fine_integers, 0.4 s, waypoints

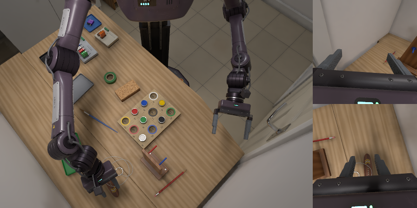R 726 -222 123, 41 22 -88, 47 -88 0, 46. L 566 241 180, 93 -25 -28, -24 -97 6, 110. Base. Camera 781 -39 1035, -39 1 -92, 8 100 -2
72595,-22199,12265,-28569,-7118,-7085,4590,56555,24102,18044,23590,-2341,17493,11000,0,0,0

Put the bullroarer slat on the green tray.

72638,-22347,6038,-28569,-7114,-7094,4590,56500,24095,12782,23580,-2344,17508,11000,0,0,-1
